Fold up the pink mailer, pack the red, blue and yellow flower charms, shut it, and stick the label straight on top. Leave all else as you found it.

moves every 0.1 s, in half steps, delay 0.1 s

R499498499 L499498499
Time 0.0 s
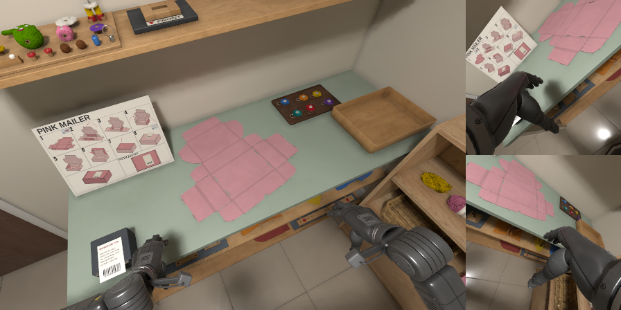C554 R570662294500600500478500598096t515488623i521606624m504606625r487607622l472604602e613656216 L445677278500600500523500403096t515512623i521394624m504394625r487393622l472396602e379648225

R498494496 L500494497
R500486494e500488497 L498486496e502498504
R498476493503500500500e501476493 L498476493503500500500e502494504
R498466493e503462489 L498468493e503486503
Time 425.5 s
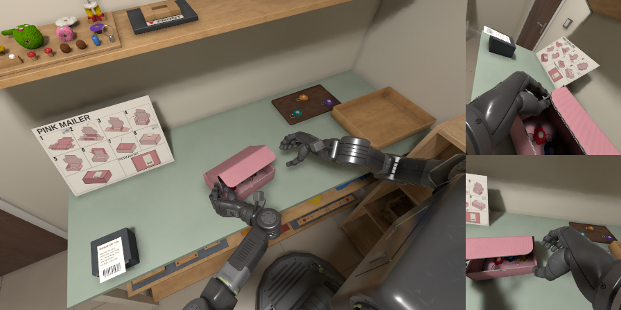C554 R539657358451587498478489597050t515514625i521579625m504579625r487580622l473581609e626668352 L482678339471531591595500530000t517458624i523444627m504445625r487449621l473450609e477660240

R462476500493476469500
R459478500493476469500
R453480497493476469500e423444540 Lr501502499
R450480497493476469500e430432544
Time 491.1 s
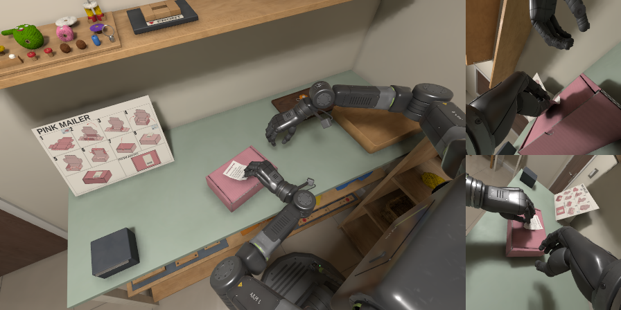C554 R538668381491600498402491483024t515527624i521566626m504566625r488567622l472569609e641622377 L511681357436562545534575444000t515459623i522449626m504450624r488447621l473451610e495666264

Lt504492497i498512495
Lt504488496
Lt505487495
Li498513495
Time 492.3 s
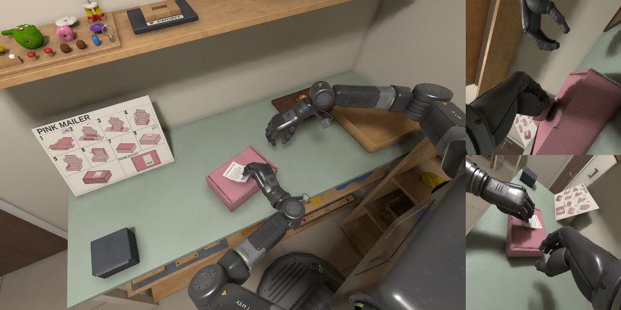C554 R538668382491600498402491483024t515527624i521566626m504566625r488567622l472569609e641622377 L511681355442562553505567426000t516459623i520449625m504450625r488446621l473451610e482658257

L501520493t503492497i499511495
L501518496t503491497i498512495e500500500
Lt503489496i499513495
L499502501500500500500
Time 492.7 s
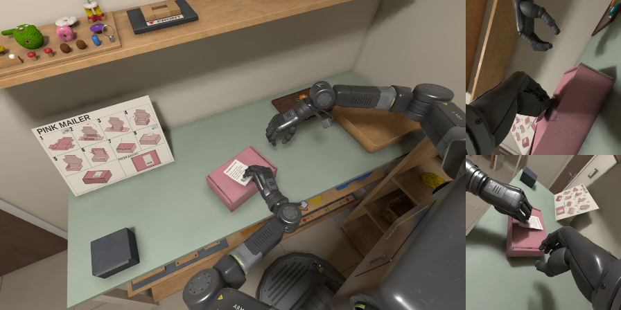C554 R538668381491600498402491483024t515527624i521566626m504566625r488567622l472569609e642622377 L511684354443562554499565424000t516460624i520449626m504450624r488446621l473451610e480657256

Lt503487495
hold
hold
L500494500499504499500
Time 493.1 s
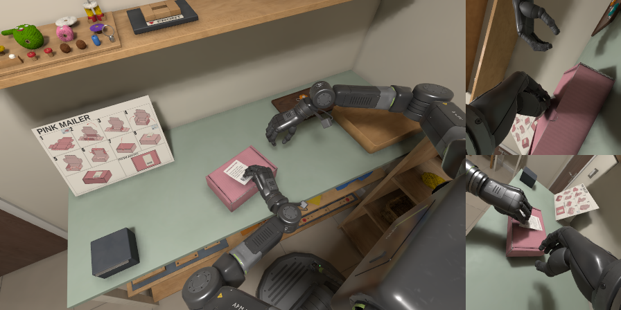C554 R538668382491600498402491483024t515527624i521566626m504566625r488567622l472569609e642622377 L511684354443562554498565424000t517460624i523449626m504450624r488446621l473451610e480657256

L502486504499510499500
L503488506500516500500
L506496503501518499500
L507508498501516499500
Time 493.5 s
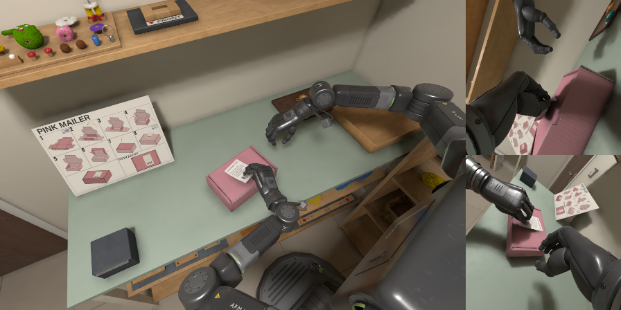C554 R538668382491600498402491483024t515527624i521566626m504566625r488567622l472569609e642622377 L512682356447562557494565424000t517459623i523450626m504451624r488446621l473451610e478655255

L506514497500512500500
L503514497
Lt502489496m500505498
hold
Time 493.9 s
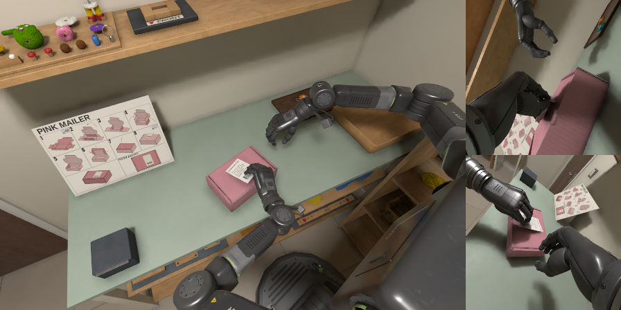C554 R538668381491600498402491483024t515527624i521566626m504566625r488567622l472569609e641622377 L513683356452561562487565426000t516458623i523450626m504448625r488446621l473451610e476653253

hold
L497494500497502497500
L496480502497506497500
L493474502499512499500
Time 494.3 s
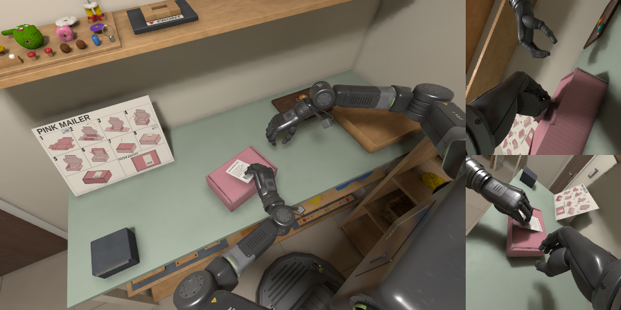C554 R538668381491600498402491483024t515527624i521566626m504566625r488567622l472569609e641622377 L513682356453562562487565425000t516459623i523450625m504449625r488446621l473451610e475652253

L490476499500518500500i497512494m501502499
L490488496501520499500
L491500495501520499500
L497512494500514500500
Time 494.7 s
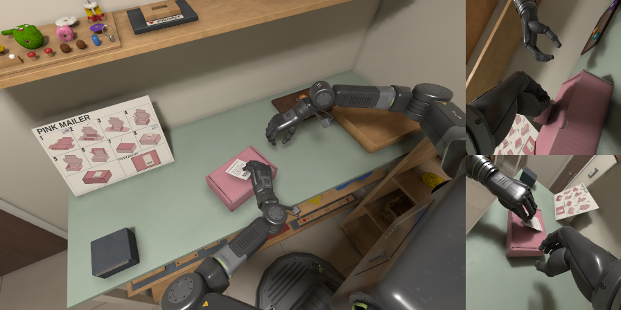C554 R538668382491600498402491483024t515527624i521566626m504566625r488567622l472569609e642622377 L512679356460563567479565427000t515459623i521450625m504451624r488446621l473451610e471648250

L500516494
L504520493
L504520493
L504518493
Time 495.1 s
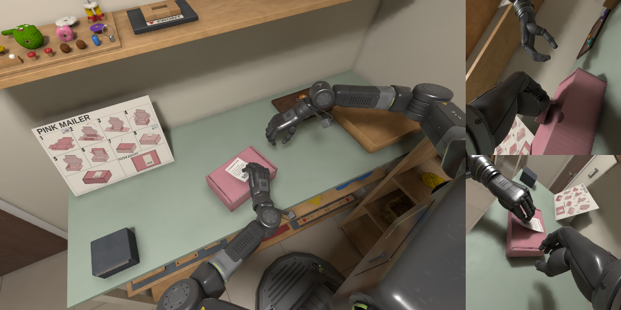C554 R538668382491600498402491483024t515527624i521566626m504566625r488567622l472569609e642622377 L512682356464562569474565428000t515458623i520450625m505450624r488446621l473451610e470648248

hold
hold
hold
R469500501500486497500 L499506501t504490497m500507498
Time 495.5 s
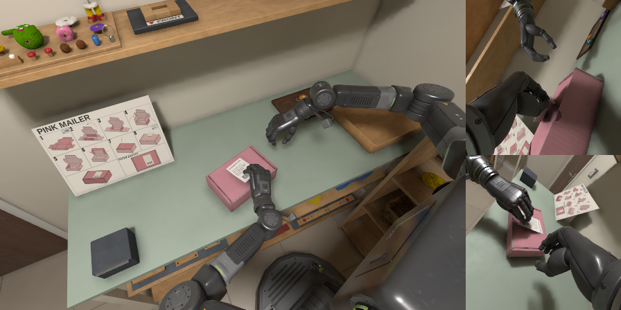C554 R538668381491600498402491483024t515527624i521566626m504566625r488567622l472569609e641622377 L512682355463561570474565429000t515458623i520450625m504447625r488446621l473451610e471649248

R439500500498472496500 L496500502499502499500
R422502498497464494500 L494496503499504499500
R426506496497464494500 L493494502
R433508492498464493500 L497494500499502499500
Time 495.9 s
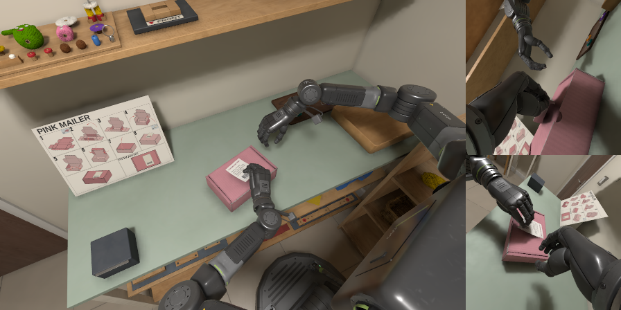C554 R527669382495600495407493465024t515527624i521566626m504566625r488567622l472569609e623625379 L512682356465562570473565429000t514459623i520450625m504450626r488446621l473451610e470648248

R440506490500466494500e402498493 L499494499500502500500
R446508487498466496500e405496487 L500494497500504500500
R450510486498466496500e408496481 L500496497500504500500t505489496m500503498
R454512481498472496500
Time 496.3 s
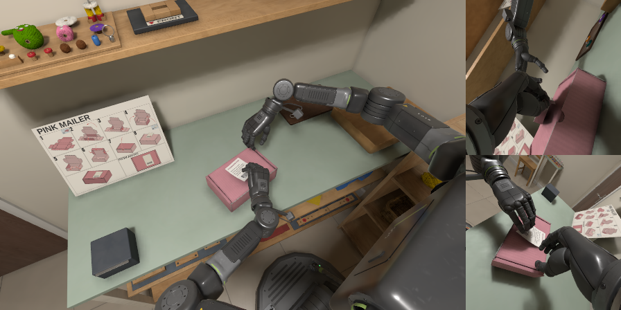C554 R516671381500600493416496446024t515527624i521566626m504566625r488567622l472569609e608624377 L512681356466562570472565429000t515459623i520450625m504451625r488446621l473451610e470647247

R458516480500480497500 L501500499500502500500
R464520480 L503504497500504500500
R468524478 L504510496
R471528478 L504516496500502500500
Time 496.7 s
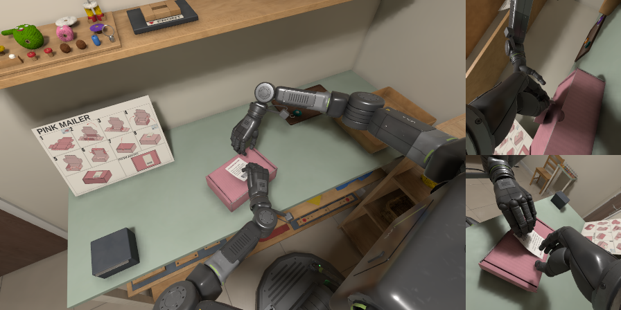C554 R507674377503600493425497434024t515527624i521566626m504566625r488567622l472569609e594625373 L512682356468563571471565430000t515459623i520450625m503451625r488446621l473451610e469647247

R474530481 L504520496
R486520489 L503520497
R496508496
Lt505491497m502507496
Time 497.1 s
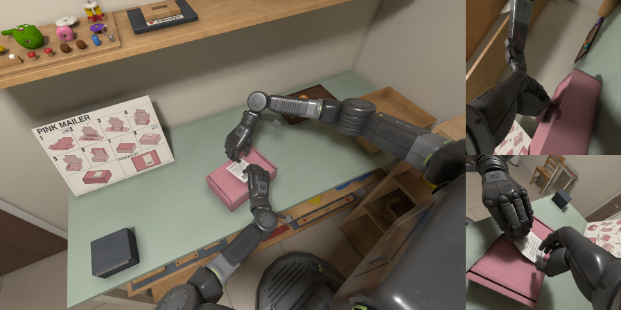C554 R502680373503600493425498434024t515527624i521566626m504566625r488567622l472569609e588628370 L512683355468561572470566431000t515458623i520450625m503448626r488446621l473451610e470648246

hold
hold
hold
hold
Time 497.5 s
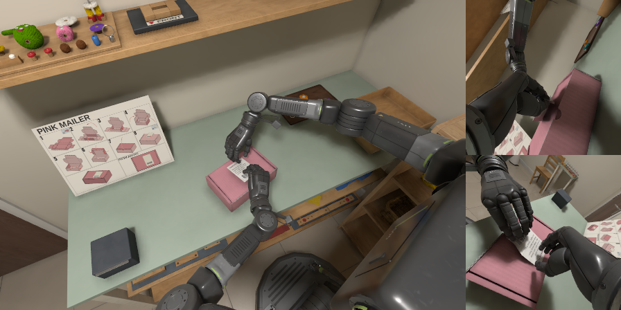C554 R502680373503600493425498434024t515527624i521566626m504566625r488567622l472569609e589628370 L512683355468561572470566431000t515458623i520450625m504446626r488446621l473451610e470648246

R499498501
hold
hold
hold
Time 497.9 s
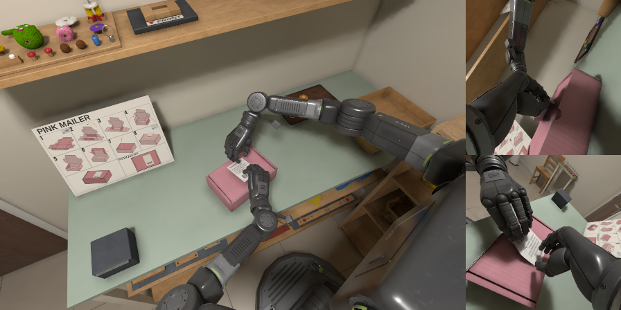C554 R502680373503600493425498434024t515527624i521566626m504566625r488567622l472569609e588628370 L512683355468561572470566431000t515458623i520450625m504446626r488446621l473451610e470648246

R488506489
R478514479 L501514501496498499500
R478524479 L499514501496496499500
R487526488 L500514500497496497500
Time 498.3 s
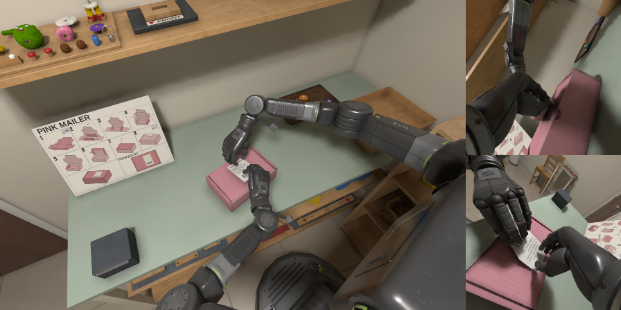C554 R499682370503600493425498434024t515527624i521566626m504566625r488567622l472569609e585629368 L512683355467561572471566430000t515458623i520450625m504446626r488446621l473451610e470648246

R494528495
R499526499 L501514501
R501516501
R503510500
